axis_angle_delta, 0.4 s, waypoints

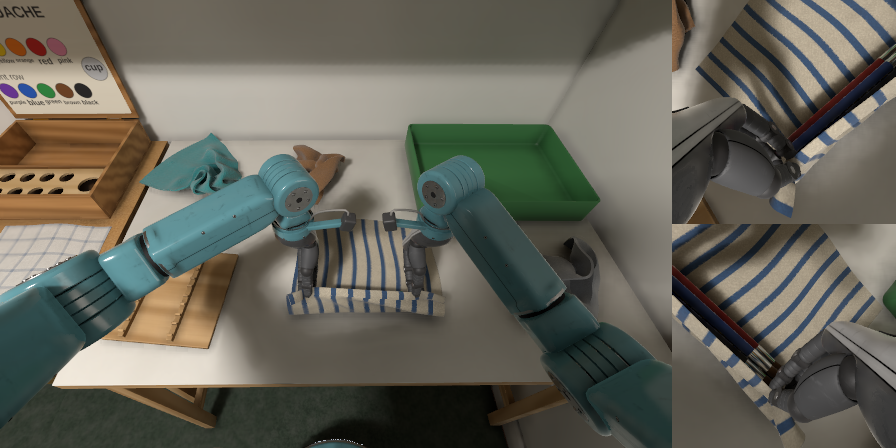R 408 -144 61, -66 -1 -75, 75 1 -66, 0, tips 15 45 122, 19 55 125, 4 52 124. L 407 52 62, -66 0 -75, -75 -1 66, 0, tips 17 -45 122, 22 -57 125, 4 -54 123. Base. Head 0 52. Camera 137 0 596, 62 0 -78, 0 -100 0

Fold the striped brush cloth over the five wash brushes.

right position: 1.6 0.0 -0.6; rotation: 0.00 1.00 -0.01 5.1; thumb: 0.3 1.9 -0.9; index: 0.0 -1.5 -0.7; middle: 0.0 -0.5 -0.2
left position: 1.6 0.1 -0.7; rotation: -0.05 1.00 -0.01 5.4; thumb: 0.1 -1.8 -0.9; index: -0.3 1.6 -0.7; middle: 0.0 0.4 -0.2
base: 0.0 0.0 0.0
